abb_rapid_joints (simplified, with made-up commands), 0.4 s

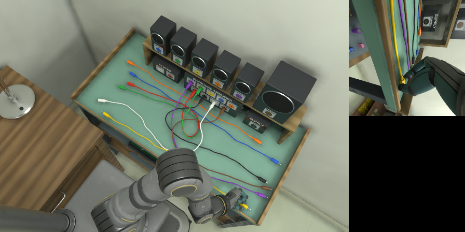R joints 25 38 -22 140 -13 -55 -39, 329 -299 11, 6 -69 -72, 100 3 5, 2, tips 12 27 105, 14 48 106, 5 37 58. Torso joints 589. Base. Camera 111 -148 1062, 32 21 -92, 56 -83 0
MoveAbsJ [25.4,37.6,-22.4,140.4,-12.7,-54.8,-38.9], v10, fine, tool0;
g_MoveTo 2.4;
Set_thumb [11.8,27.5,104.5];
Set_index [13.7,48.3,105.8];
Set_middle [5.4,36.7,58.2];
Set_torso [589.3];
Set_base [0.0,0.0,0.0];

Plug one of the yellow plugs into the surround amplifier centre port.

MoveAbsJ [26.0,32.2,-23.7,141.9,-21.6,-52.9,-38.3], v60, fine, tool0;
g_MoveTo 0.0;
Set_thumb [13.1,33.5,102.3];
Set_index [14.7,42.0,103.7];
Set_middle [5.4,36.7,55.0];
Set_base [0.1,0.0,0.0];
